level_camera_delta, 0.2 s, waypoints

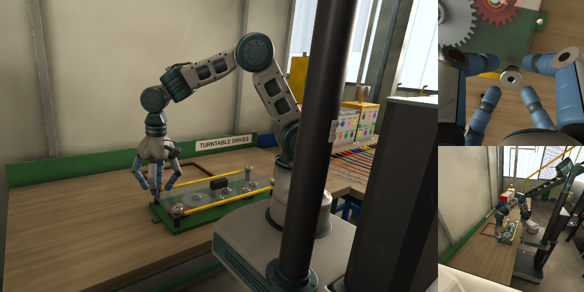R -168 365 743, 0 100 0, -100 0 -1, 46, tips 0 -33 157, 32 0 157, 0 33 157, -32 0 157. Base. Camera 443, 2 30 96, 100 -6 0

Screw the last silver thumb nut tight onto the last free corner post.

R500501500500442500501t500499500i501500500m500500500r500500500 B500500500
